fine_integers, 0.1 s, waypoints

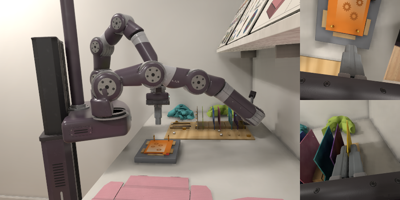R 694 -62 84, 42 89 -18, 90 -43 -1, 6. L 265 -84 99, -11 -23 -97, -91 42 0, 0. Base. Camera 13 -1036 356, 22 96 -16, 97 -24 -6
69355,-6198,8403,-16867,-10597,-14037,578,26522,-8381,9948,15671,-24605,1986,0,0,0,0

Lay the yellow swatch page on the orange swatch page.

66935,-11359,10408,-16842,-10617,-14106,0,26439,-8382,9994,15674,-24610,1987,0,75,-11,8
